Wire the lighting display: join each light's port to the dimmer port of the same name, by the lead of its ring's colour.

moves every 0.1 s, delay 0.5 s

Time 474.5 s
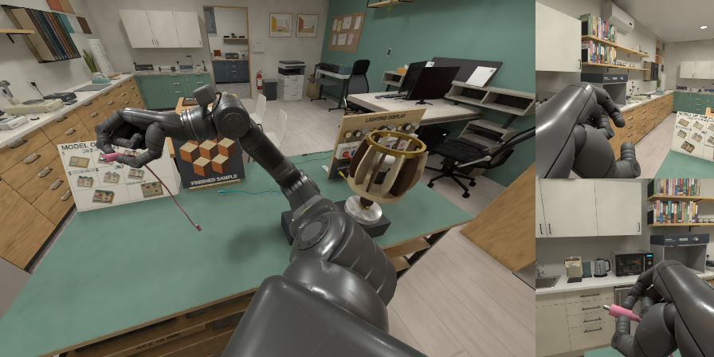C538 R430542310443554438420445525001t518535606i519556608m507545562r490543555l478542550e519592353 L383537174491548587574562474010t517471607i518436608m506457574r490460566l479461560e416604140 E439538

R492500481499496503500t501512493i503486490
R495500486500497502500t501511494i503487491
R497499491500498501500m500499500l501500501
Rm500499501r500499501
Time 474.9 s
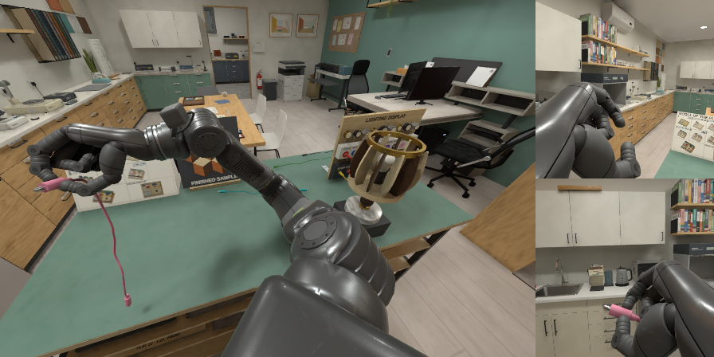C538 R423542294447550432421441518001t518535606i519556608m507545562r490543555l478542550e506595351 L383537174491548587574561474010t517471607i518436608m506457574r490460566l479461560e416604140 E439538

hold
hold
hold
hold
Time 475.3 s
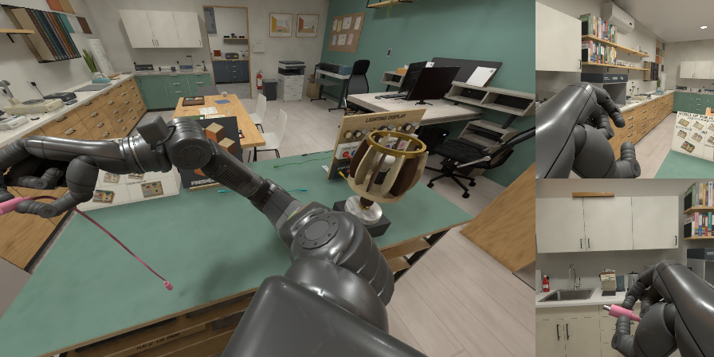C538 R420542286449549429422439514002t517534606i519556608m507546561r490544555l477542549e501596348 L383537174491548587574561474010t517471607i518436608m506457574r490460566l479461560e416604140 E439538

R501500502
R502501502
hold
R501500502
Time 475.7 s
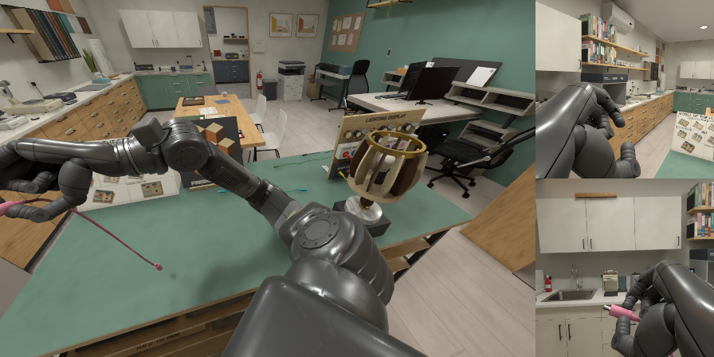C538 R420541285449548429422439513001t517534606i519556608m507545562r490543556l478542550e500596348 L383537174491548587574562474010t517471607i518436608m506457574r490460566l479461560e416604140 E439538

hold
hold
hold
R501499501
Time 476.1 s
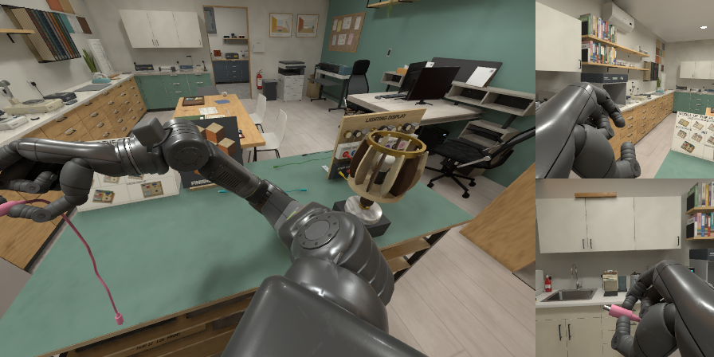C538 R420542286449548429422439513001t517534606i519556608m507545562r490543556l478542551e501596348 L383537174491548587574561474010t517471607i518436608m506457574r490460566l479461560e416604141 E439538

B496501499
B486502497
B474504495
B462506494
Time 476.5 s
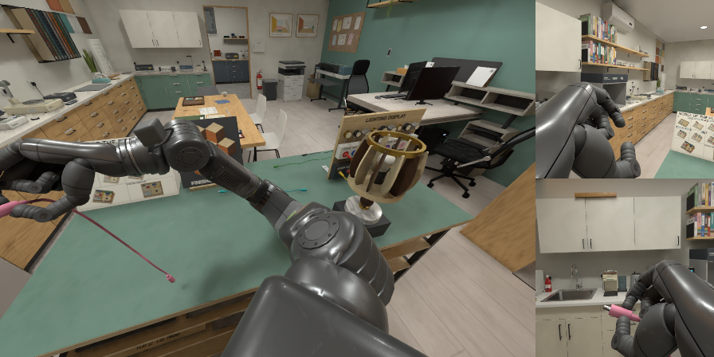C538 R420542286449548429422439513001t517534606i519556608m507545562r490543556l478542551e501596348 L383537174491548587574561474010t517471607i518436608m506457574r490460566l479461560e416604140 E439538

B453507492
B446508490
B441509489
B440510489
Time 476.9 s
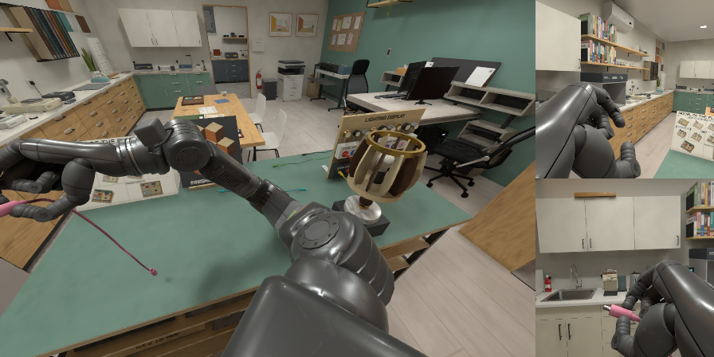C539 R421542286450548428422439514001t517534606i519556608m507545562r490543556l478542551e505596346 L384537174491549587575561473010t517471607i518436608m506457574r490460566l479461560e419604138 E439538

B440510490
B445509490
B449508491
B457506492
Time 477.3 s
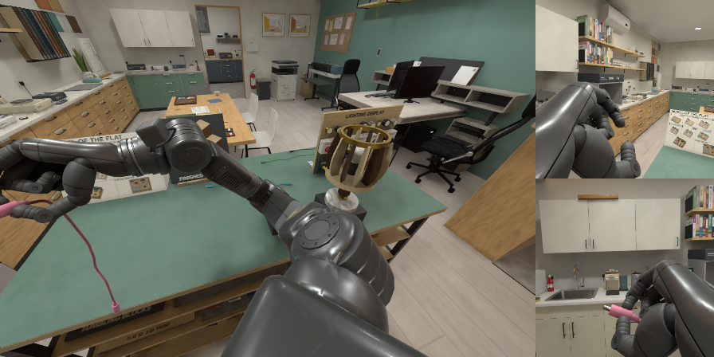C538 R421542286449548429422438513001t517534606i519556608m507545562r490543556l478542551e504596346 L384536174491548587574562474010t517471607i518436608m506457574r490460566l479461560e418604139 E439538

B467505494
B477503496
B489502498
B496496495
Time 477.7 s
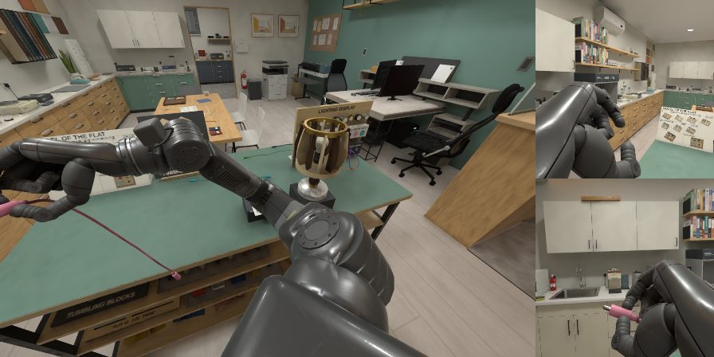C538 R420542286449548429422438513001t517534606i519556608m507545562r490543556l478542551e503596347 L383537174491548587574562474010t517471607i518436608m506457574r490460566l479461560e417604140 E439538

B496488485
B491477472
B485467460
B480457449
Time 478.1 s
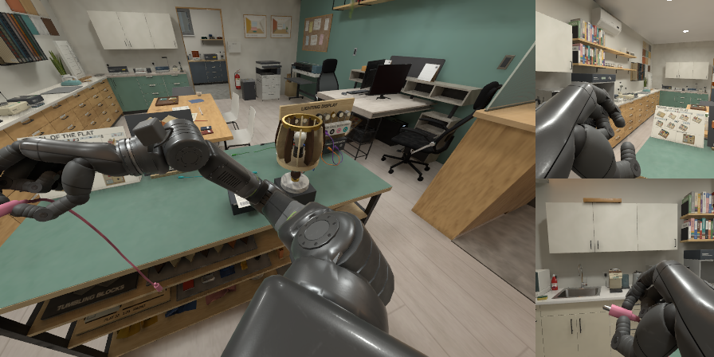C538 R420542286449548429422438513001t517534606i519556608m507545562r490543556l478542551e500596349 L383537175491548587574562474010t517471607i518436608m506457574r490460566l479461560e415604141 E439538

B476450440
B473444433
B471442429
B470440426
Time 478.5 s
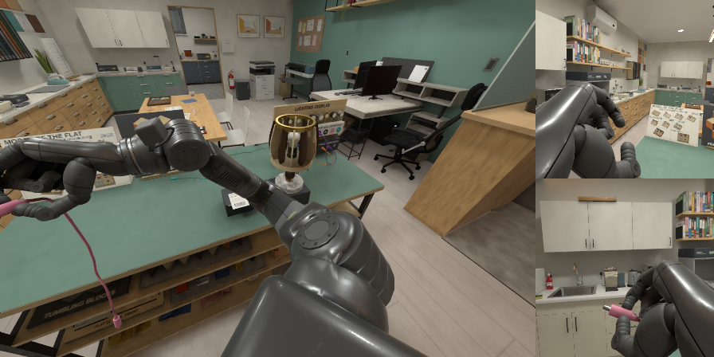C538 R421542287450549429422439513001t517534606i519556608m507545562r490543556l478542551e508597351 L384537175491548587575561474010t517471607i518436608m506457574r490460566l479461560e419604144 E439538

B469438423
B470439425
B472443430
B475448437
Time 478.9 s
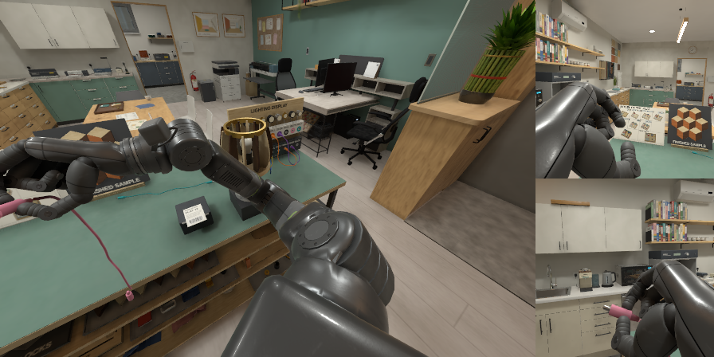C538 R421542286449548428422439514001t517534606i519556608m507545562r490543556l478542551e507596350 L384536175491549587574562473010t517471607i518436608m506457574r490460566l479461560e416604144 E439538

B478454444
B483463454
B487472465
B492482478
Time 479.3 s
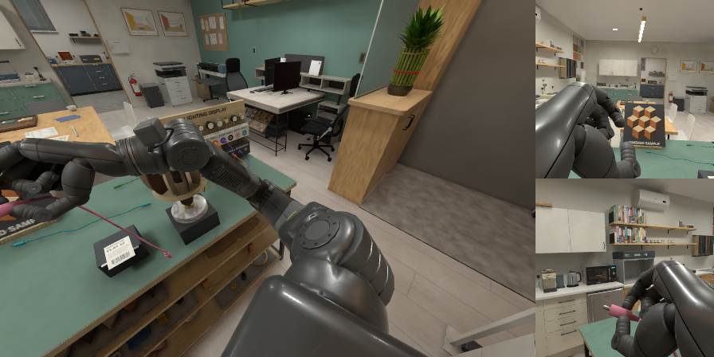C538 R420542286449548428422439514001t517534606i519556608m507545562r490543556l478542551e506596349 L383537174491548587574561473010t517471607i518436608m506457574r490460566l479461560e416604144 E439538

B497491490
B504495497
B514492498
B526484495
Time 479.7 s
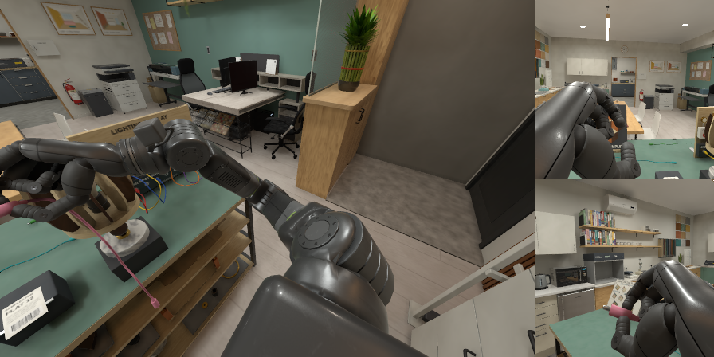C539 R420542285449548428422438514001t517534606i519556608m507545562r490543556l478542551e502596348 L383536174491549587574562473010t517471607i518436608m506457574r490460566l479461560e415604141 E439538

B536477493
B544471491
Ri503487492 B549467491
B553464490
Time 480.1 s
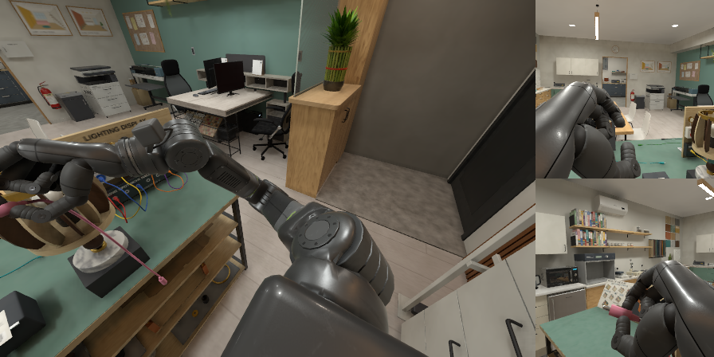C538 R420541286449548429422438513001t517534606i519556608m507545562r490543556l478542551e499596350 L383537174491548587574562474010t517471607i518436608m506457574r490460566l479461560e414604142 E439538

B554464490
B553465489
B548469490
B543472491
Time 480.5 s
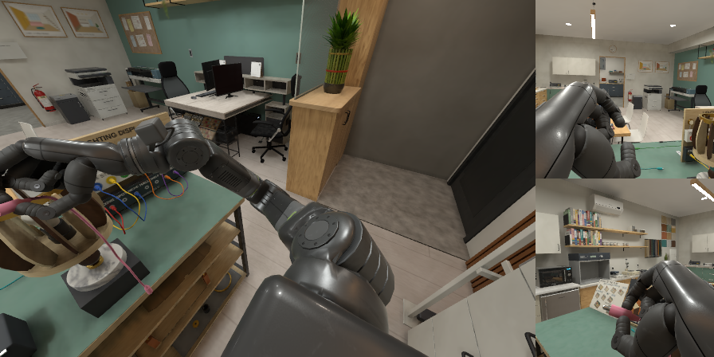C538 R420542287449548429422439514001t517534606i519556608m507545562r490543556l478542551e500597352 L383537176491549587574561473010t517471607i518436608m506457574r490460566l479461560e414604144 E439538

B535477494
B525484496
B514491497
hold
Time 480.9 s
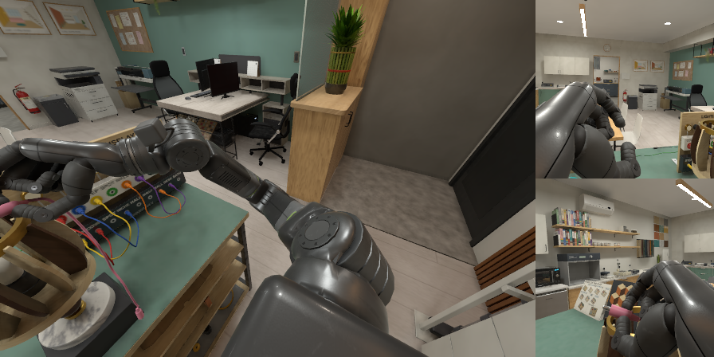C538 R420542286449548429422439514001t517534606i519556608m507545562r490543556l478542551e500596350 L383537174491548587574561473010t517471607i518436608m506457574r490460566l479461560e415604143 E439538

hold
hold
hold
hold
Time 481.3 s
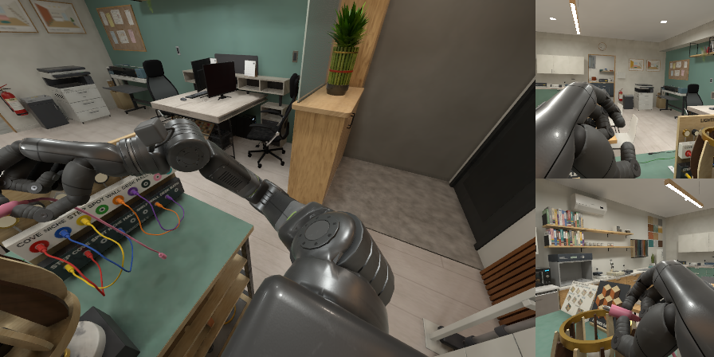C539 R421542285449548428422439514001t517534606i519556608m507545562r490543556l478542551e502596347 L384536174491549587574561473010t517471607i518436608m506457574r490460566l479461560e417604139 E439538

hold
hold
R501499500
hold
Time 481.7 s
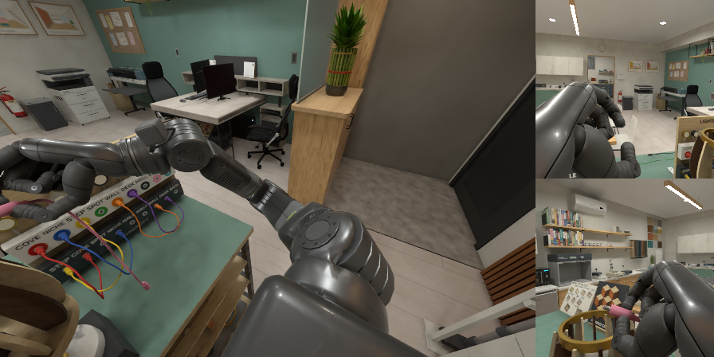C538 R420542286449549429422438513001t517534606i519556608m507545562r490543556l478542551e500596349 L383537174491548587574562474010t517471607i518436608m506457574r490460566l479461560e415604141 E439538

hold
hold
hold
hold
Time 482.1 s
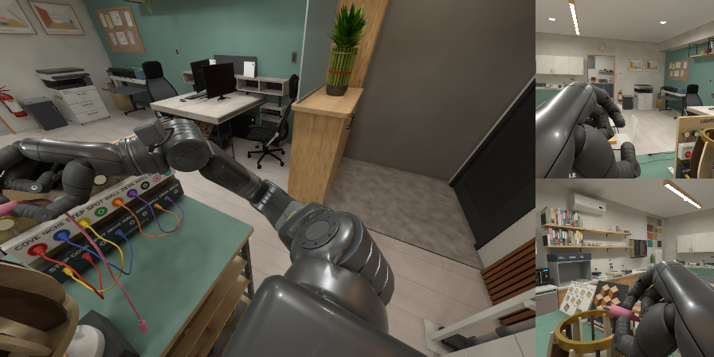C538 R420542286449548429422439514001t517534606i519556608m507545562r490543556l478542551e501596348 L383537174491548587574561473010t517471607i518436608m506457574r490460566l479461560e416604140 E439538

hold
hold
hold
hold
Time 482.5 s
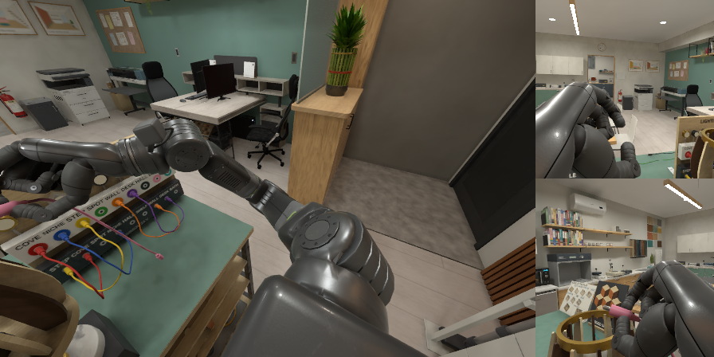C538 R420542286449548429422439513001t517534606i519556608m507545562r490543556l478542551e501596348 L383537174491548587574562474010t517471607i518436608m506457574r490460566l479461560e416604141 E439538

hold
hold
hold
hold
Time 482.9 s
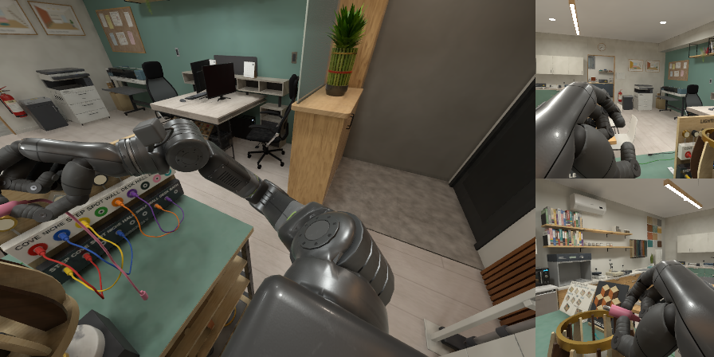C538 R420542286449548429422439513001t517534606i519556608m507545562r490543556l478542551e501596348 L383537174491548587574561474010t517471607i518436608m506457574r490460566l479461560e416604140 E439538

hold
hold
hold
hold
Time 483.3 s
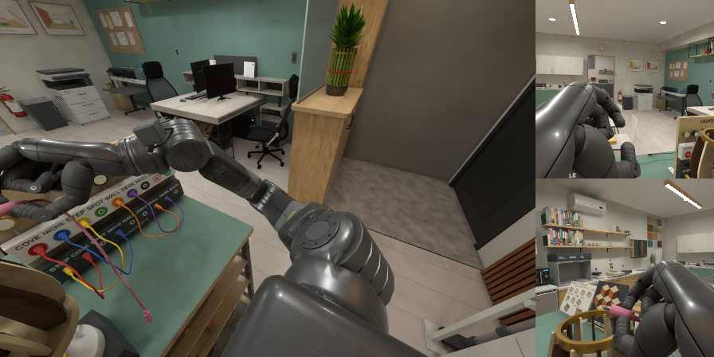C538 R420542286449548429422439513001t517534606i519556608m507545562r490543556l478542551e501596348 L383537174491548587574561474010t517471607i518436608m506457574r490460566l479461560e416604140 E439538

hold
hold
hold
hold
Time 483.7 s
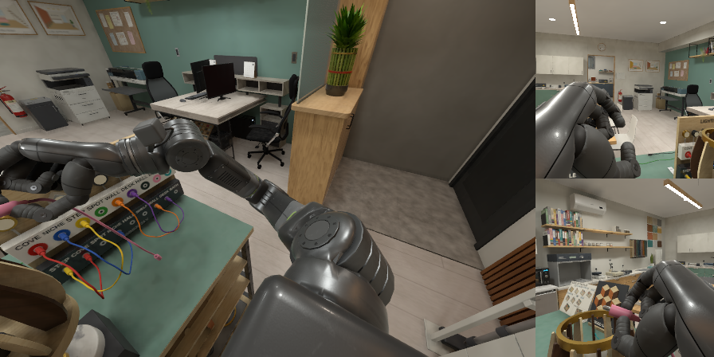C538 R420542286449548429422439513001t517534606i519556608m507545562r490543556l478542551e501596348 L383537174491548587574561474010t517471607i518436608m506457574r490460566l479461560e416604140 E439538

hold
hold
hold
hold
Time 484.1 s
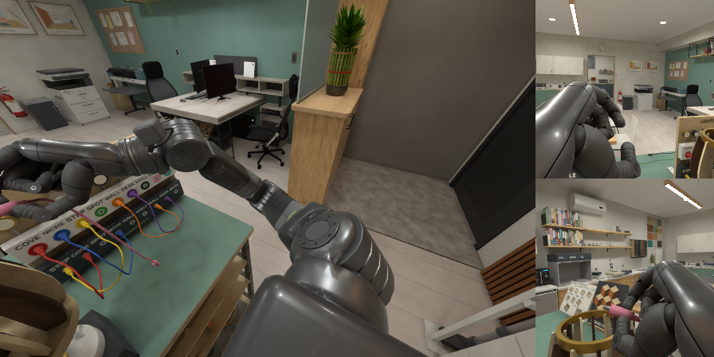C538 R420542286449548429422439513001t517534606i519556608m507545562r490543556l478542551e501596348 L383537174491548587574562474010t517471607i518436608m506457574r490460566l479461560e416604140 E439538

R500499505
R500499509
R500500513500502500500
R501500514500504500500
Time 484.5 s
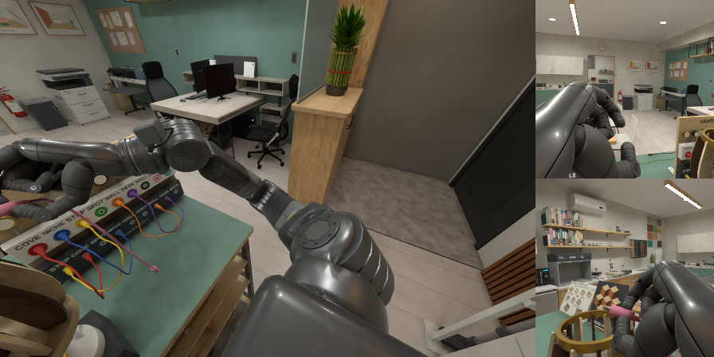C538 R420542286449548429422439513001t517534606i519556608m507545562r490543556l478542551e501596348 L383537174491548587574562474010t517471607i518436608m506457574r490460566l479461560e416604140 E439538

R500500516500506500500
R500499516500507500500
R500499517500509500500
R500500518500512500500
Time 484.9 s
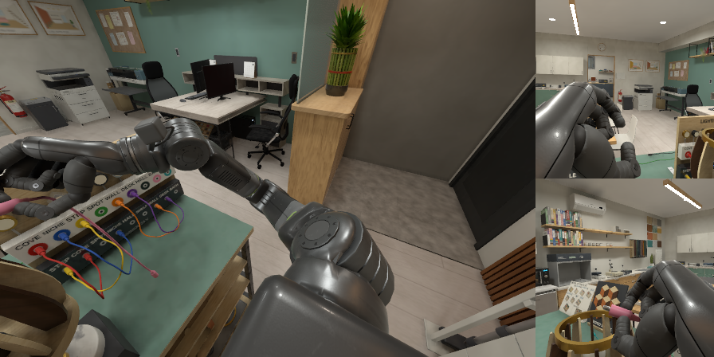C538 R420542288449548429422439514001t517534606i519556608m507545562r490543556l478542551e502596349 L383537174491548587574561474010t517471607i518436608m506457574r490460566l479461560e416604141 E439538

R501500520500514500500
R501500520500515500500
R500499518500517500500
R500500515500519500500
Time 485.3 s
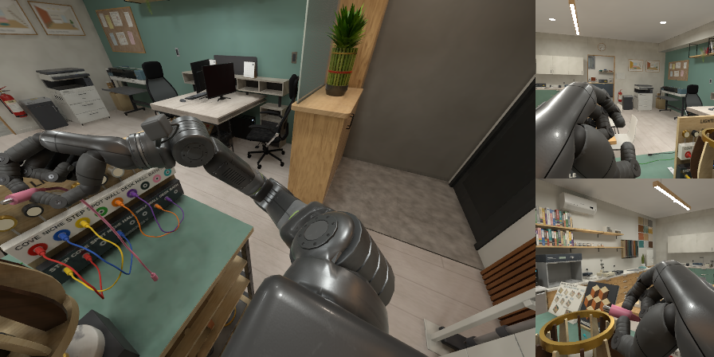C538 R420542294444548433424439520001t517534606i519556608m507545562r490543556l478542551e506596350 L383537174491548587574562474010t517471607i518436608m506457574r490460566l479461560e416604140 E439538

R500500512500520500500
R500500512500520500500
R500499512500520500500t502514493i504485490
R500499513500520500500t502517491i504483487
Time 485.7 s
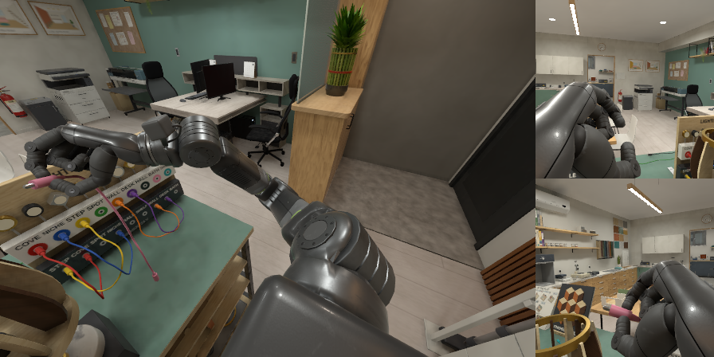C538 R419542301432548445429439534001t517534606i519556608m507545562r490543556l478542551e508596350 L383537174491548587574562474010t517471607i518436608m506457574r490460566l479461560e416604140 E439538

R501499513501520500500t501514493i503485490
R500499513501520500500t502517491i504483488
R499499513500520499500t502516491
R499499513500520499500t502513494i503486491
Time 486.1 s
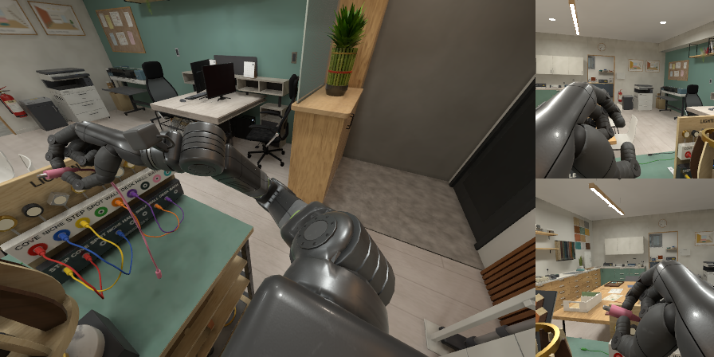C538 R419542307420548465440439552001t517534606i519556608m507545562r490543556l478542551e504596349 L383537174491548587574562474010t517471607i518436608m506457574r490460566l479461560e416604140 E439538

R501500512500519500500t502515492i504484489
R501500512500519500500
R501500514500520500500t501512494i503486491
R500499515500519500500t501511495i503487492
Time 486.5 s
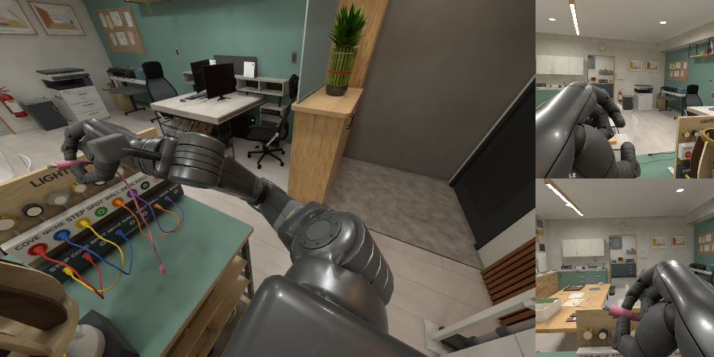C538 R418542313413548488457438566001t518534606i519556608m507545562r490543556l478542551e495594348 L383537174491548587574562474010t517471607i518436608m506457574r490460566l479461560e416604140 E439538

R500500515500518500500e486488498
R500500514500516500500
R501499514500514500500e489494496
R501499513500512500500e484511484
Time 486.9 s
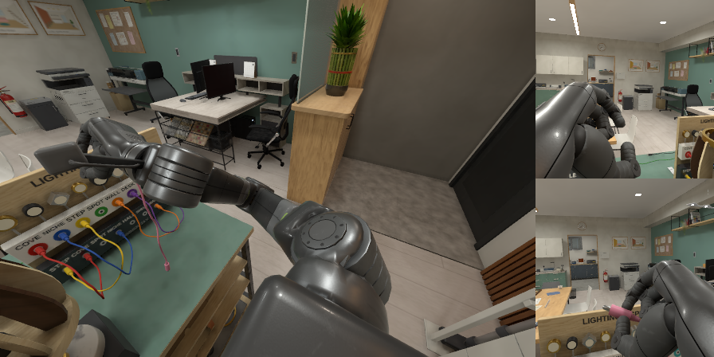C538 R418542318413548511475439575001t518534606i519556608m507545562r490543556l478542551e486591345 L383537174491548587574561474010t517471607i518436608m506457574r490460566l479461560e416604141 E439538

R500499511500509499500e484518479
R500501509500508499500t501513493i503486490e487516481
R500500508500506500500t501513494i503486491e493510489
R501500508500504500500t501512494i503487491e496507493
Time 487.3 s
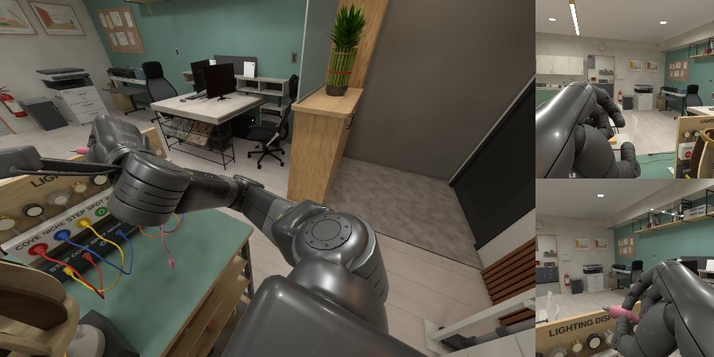C538 R418542324418548531493438578001t518534606i519555608m507545562r490543556l478542551e482587344 L383537174491548587574561474010t517471607i518436608m506457574r490460566l479461560e416604141 E439538

hold
hold
hold
hold
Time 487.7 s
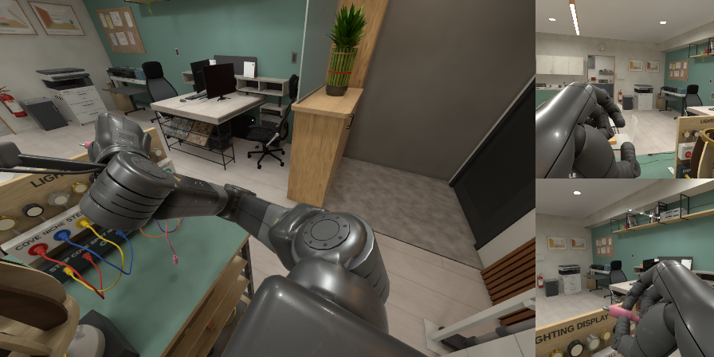C538 R418542328423549541503438579001t518534606i519555608m507545562r490543556l478542551e477593337 L383537174491548587574561474010t517471607i518436608m506457574r490460566l479461560e416604141 E439538

hold
hold
hold
hold
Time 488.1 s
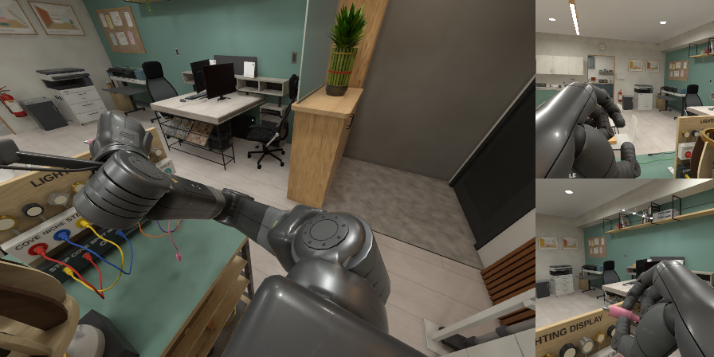C538 R418542330424549543504438579001t518534606i519555608m507545562r490543556l478542551e476594337 L383537174491548587574561474010t517471607i518436608m506457574r490460566l479461560e416604140 E439538

R501509510497502500500e502515491
R501519519493504499500e504529482
R501531531489507498500e507540472
R501536539487508497500t501513494i503486491e507541467
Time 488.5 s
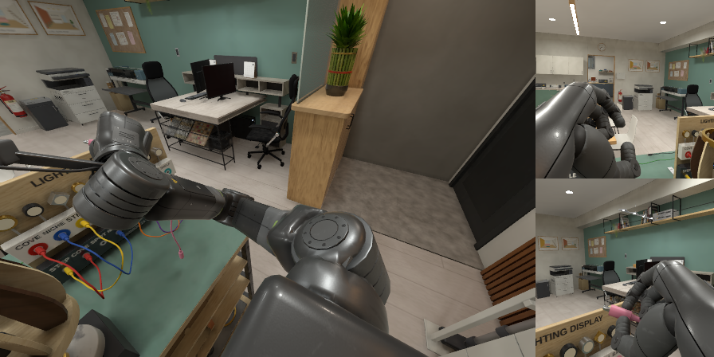C538 R418542330424549542504438579001t518534606i519555608m507545562r490543556l478542551e476594337 L383537174491548587574561474010t517471607i518436608m506457574r490460566l479461560e416604141 E439538

R500540546486509496500t502516492i504484489e508536470
R498538549485509497500t502518490i504482487e509523483
R496535551485509497500t503521488i505480485
R495534552485509498500t503523486i505478483
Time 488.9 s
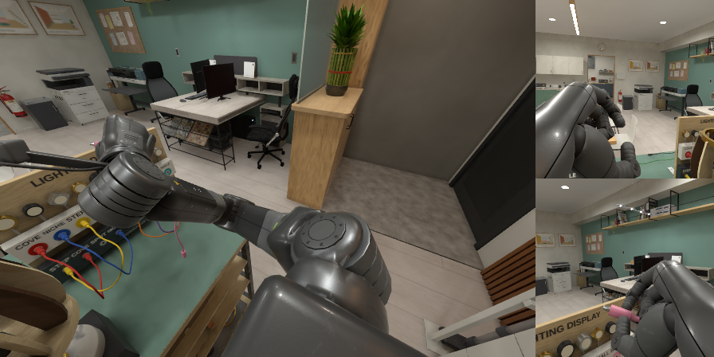C538 R419547334425552542506443582001t518534606i519555608m507545562r490543556l478542551e478603331 L383537174491548587574561474010t517471607i518436608m506457574r490460566l479461560e416604141 E439538

R495534551485508498500t504525483i506476480
R496535549485507498500
R498538547484507498500
R500541544484507499500t503525484e505500504
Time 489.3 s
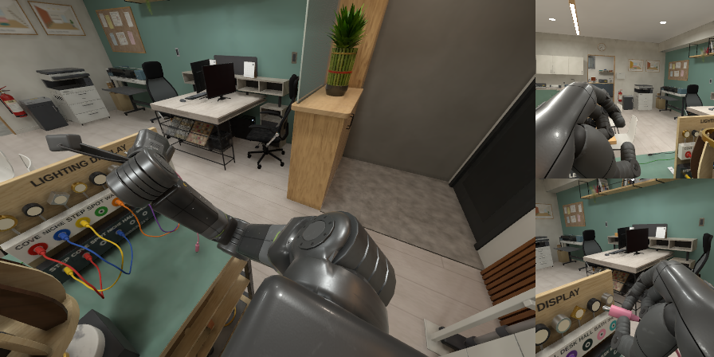C538 R418562352433563539514460590001t517534606i519555608m507545562r490543556l478542551e481613323 L383537174491548587574561474010t517471607i518436608m506457574r490460566l479461560e416604141 E439538

R502544542484507499500
R503546540485507499500
R502550535485506499500
R501553528485506500500
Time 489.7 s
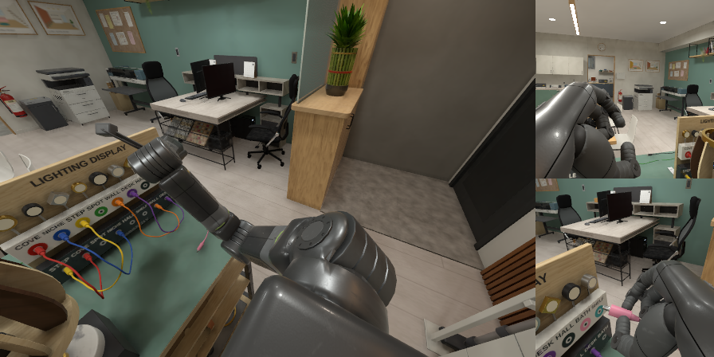C538 R416576371438572531523478595001t518535606i519556608m507545562r490543556l478542551e483614323 L383537174491548587574562474010t517471607i518436608m506457574r490460566l479461560e416604140 E439538

R500555520484506500500
R499558513484506500500e503504497
R497558507485505500500e506504499
R495559504485505501500e504503498
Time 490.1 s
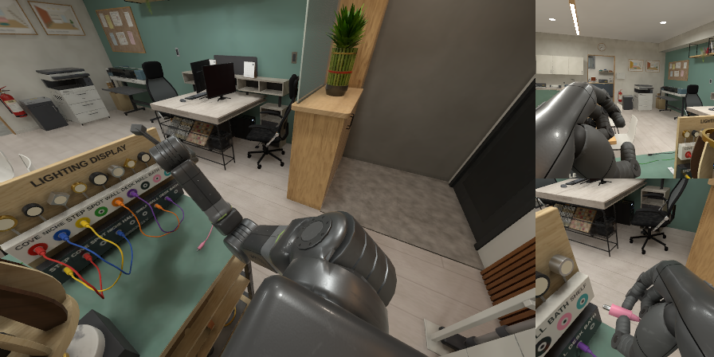C538 R417595386442579520531499595000t518535606i519556608m507545562r490543556l478542551e484614324 L383537174491548587574561474010t517471607i518436608m506457574r490460566l479461560e416604140 E439538

R489556505485504502500
R482552508485504502500
R478536511488503502500
R478519511491502501500
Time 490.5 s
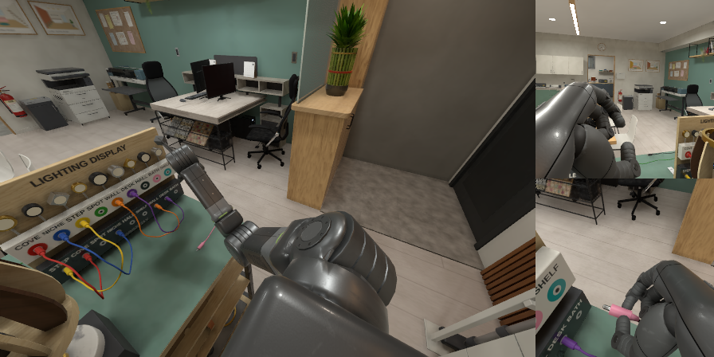C538 R416617393443582507538519590000t518535606i519556608m507545562r490543556l478542551e485616323 L383537174491548587574561474010t517471607i518436608m506457574r490460566l479461560e416604140 E439538

R486505508
hold
Rt503523485i506477481
Rt502519489i505480485m500500499r500501499
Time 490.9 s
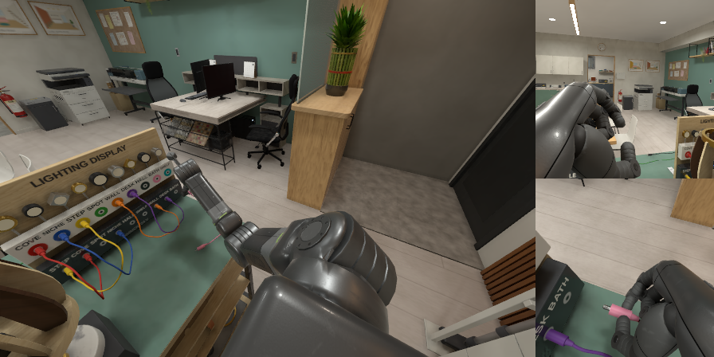C538 R411639395441581493543538582000t518535606i519556608m507545562r490543556l478542551e481612323 L383537174491548587574561474010t517471607i518436608m506457574r490460566l479461560e416604140 E439538

Rt502514492i504484488m500501498r500501498l500500499
Rt501511494i503487491m500501499r500501499
hold
R501499499t501511495m500499501r500500501l501500501
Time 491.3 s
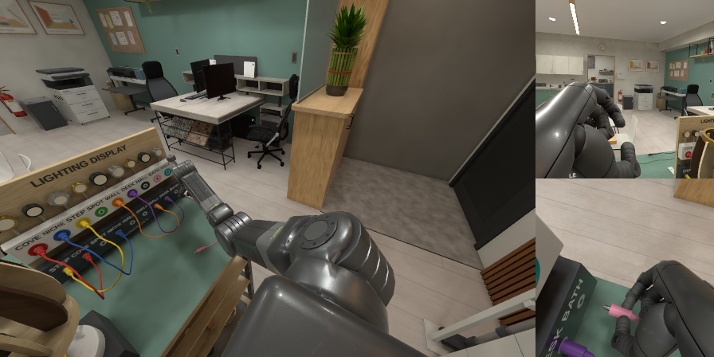C538 R406642397441580489543542580000t518535606i519556608m507545562r490543556l478542551e478608326 L383537174491548587574561474010t517471607i518436608m506457574r490460566l479461560e416604140 E439538

hold
hold
hold
R498499503500501500500
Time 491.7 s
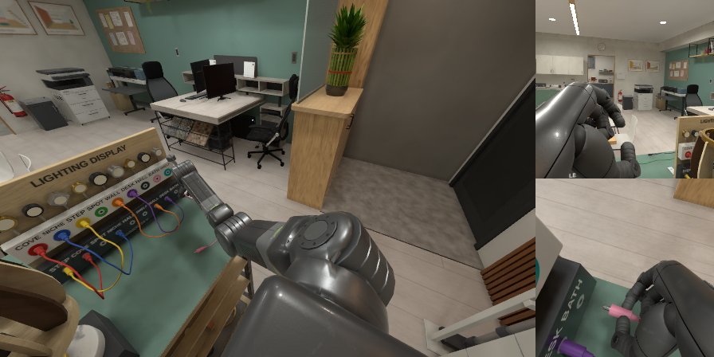C538 R406642397441580490543542580002t518534606i519556608m507546561r490544555l478542550e478608326 L383537174491548587574561474010t517471607i518436608m506457574r490460566l479461560e416604140 E439538

R495499506499501499500
R492499507
R492499507
R493499506
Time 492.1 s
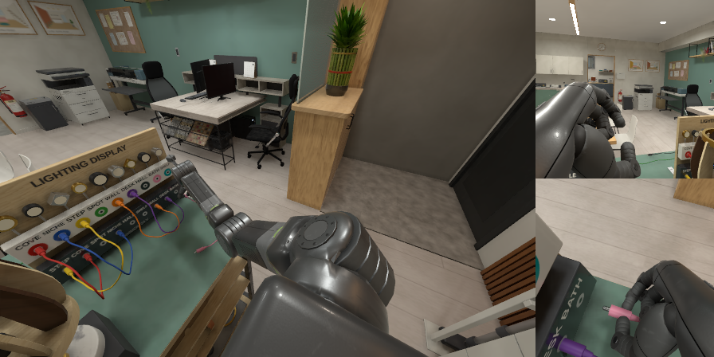C538 R406642397441580490543542580001t518534607i519555608m507545562r490544556l478542551e478608325 L383537174491548587574561474010t517471607i518436608m506457574r490460566l479461560e416604140 E439538

R494498505
R495498504
R495498503
R496499502
